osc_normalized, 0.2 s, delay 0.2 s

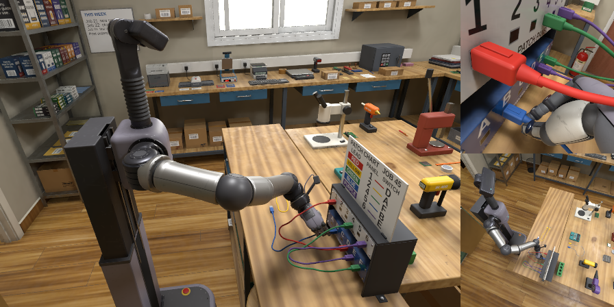R 609 -224 74, 57 -1 -82, -1 -100 0, 0, tips 10 34 105, 14 45 106, 5 37 54, -9 35 48. Base. Camera 252 -867 737, 8 88 -47, 99 -11 -4

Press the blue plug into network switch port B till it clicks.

[0.009, 0.004, 0.001, 0.000, 0.000, 0.000, 1.00, 0.000, 0.000, 0.000, 0.000, 0.000, 0.000, 0.000, 0.000, 0.000, 0.000, 0.000, 0.000, -0.002, 0.000, -0.001]
